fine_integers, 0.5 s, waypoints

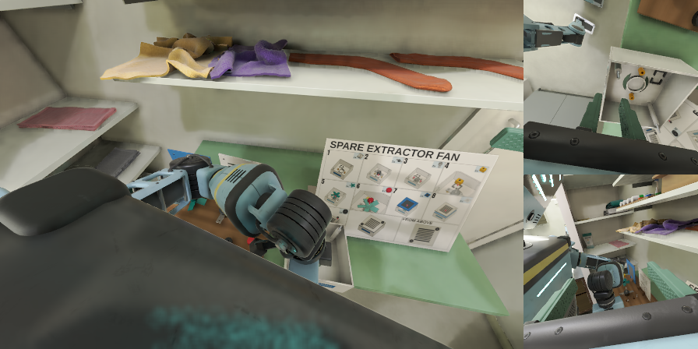R 295 -142 1306, 3 100 -7, 100 -2 5, 110. L 259 -21 987, 7 -26 -96, 98 19 2, 28. Base. Camera 115 32 1418, 61 27 -74, 41 -91 0
29489,-14203,130587,-12567,-12854,-12304,11000,25934,-2112,98688,18530,22453,-2218,2771,0,0,0

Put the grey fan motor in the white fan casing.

29499,-14181,130572,-12574,-12856,-12301,11000,30582,14125,100843,24487,20256,2258,2771,-24,4,0
